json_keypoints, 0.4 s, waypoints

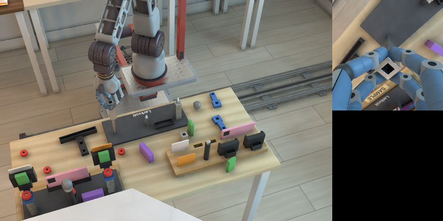R 629 -257 204, -1 1 -100, 69 72 0, 0, tips 19 -6 146, 18 8 146, -18 7 146, -18 -7 146. Base. Camera 1684 -419 1311, -63 23 -74, 35 94 0
{"arm": {"points": [630.0, -258.2, 323.8, 621.6, -264.5, 203.8, 635.4, -250.1, 203.8], "thumb": [19.1, -6.3, 145.7], "index": [18.4, 8.2, 145.6], "middle": [-18.4, 7.2, 145.9], "ring": [-18.4, -7.0, 146.1]}, "base": [0.0, 0.0, 0.000]}

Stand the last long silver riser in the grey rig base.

{"arm": {"points": [630.9, -257.1, 265.5, 622.5, -263.5, 145.6, 636.4, -249.1, 145.5], "thumb": [18.4, 5.4, 139.8], "index": [19.4, -9.8, 136.5], "middle": [-17.4, -9.9, 137.8], "ring": [-17.4, 11.0, 136.9]}, "base": [0.0, 0.1, 0.000]}
